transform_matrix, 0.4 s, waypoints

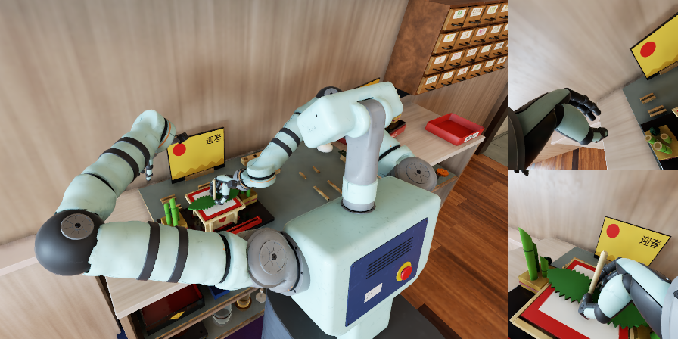R 459 150 908, 2 51 -86, 100 -1 2, 8, tips 15 23 91, 15 52 92, 5 37 57. L 498 331 1054, 0 0 -100, -94 -34 0, 22, tips 13 -22 105, 20 -57 105, 5 -57 105. Base. Camera -179 444 1584, 65 -45 -62, -53 -84 5
right matrix: -0.007 1.000 0.024 0.459 0.859 -0.007 0.512 0.150 0.512 0.024 -0.858 0.908; gripper: 0.008; thumb: 0.015 0.023 0.091; index: 0.015 0.052 0.092; middle: 0.005 0.037 0.057
left matrix: 0.343 -0.939 0.001 0.498 -0.939 -0.343 0.003 0.331 -0.002 -0.001 -1.000 1.054; gripper: 0.022; thumb: 0.013 -0.022 0.105; index: 0.020 -0.057 0.105; middle: 0.005 -0.057 0.105
base: 0.000 0.000 0.000

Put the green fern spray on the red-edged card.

right matrix: -0.021 1.000 0.015 0.460 0.859 0.010 0.512 0.150 0.512 0.024 -0.859 0.907; gripper: 0.006; thumb: 0.015 0.024 0.090; index: 0.015 0.049 0.091
left matrix: 0.343 -0.939 0.001 0.498 -0.939 -0.343 0.004 0.331 -0.003 -0.002 -1.000 1.054
